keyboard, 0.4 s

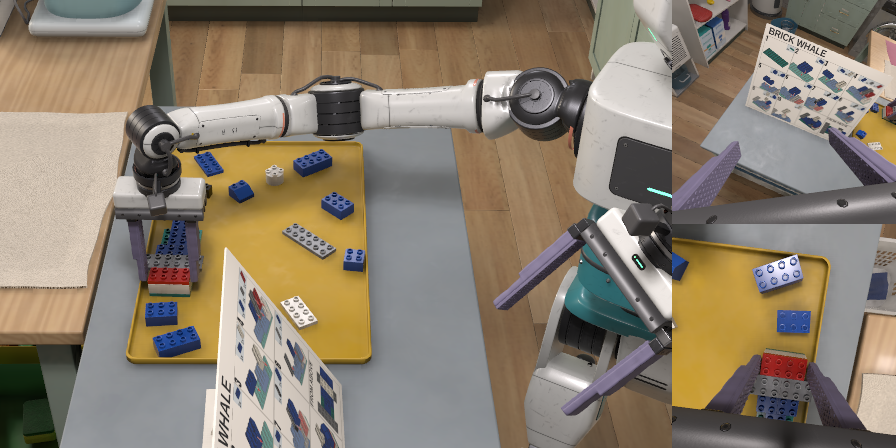R -250 1141 1308, 0 100 0, -100 0 2, 68. L 228 862 860, -64 76 -7, -45 -30 84, 128. Base. Camera 1185, 0 62 78, 100 -1 0

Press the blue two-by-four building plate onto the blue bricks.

R> d2 r14 w26 e4 z8
